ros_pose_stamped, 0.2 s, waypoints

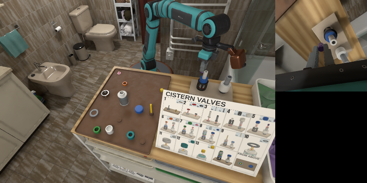R 745 183 201, 0 -1 -100, -64 77 0, 14. Base. Camera 1304 -191 737, -67 2 -74, 15 98 -11
pose: {position: {x: 0.7446, y: 0.1832, z: 0.2007}, orientation: {x: 0.338, y: -0.941, z: 0.003, w: 0.001}}
gripper: {position: 0.0144}
base: {forward: 0.0000, left: 0.0000, turn_left: 0.000}

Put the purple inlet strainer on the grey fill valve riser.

pose: {position: {x: 0.7658, y: 0.2486, z: 0.2022}, orientation: {x: 0.339, y: -0.941, z: 0.000, w: 0.000}}
gripper: {position: 0.0065}
base: {forward: 0.0001, left: 0.0001, turn_left: 0.000}
